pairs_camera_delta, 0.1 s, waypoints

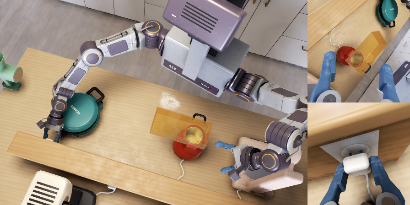R -465 173 1220, -29 93 21, -95 -31 6, 35. L 221 176 872, -60 12 79, -23 -97 -2, 72. Base. Camera 1322, 6 -41 -91

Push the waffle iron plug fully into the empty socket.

R: position x=-5 y=+14 z=-8 rotation rx=+0.1 ry=+0.0 rz=+0.1 grip=-35 | L: position x=+0 y=+0 z=+0 | base forward=+0 left=+0 turn_left=+0.1
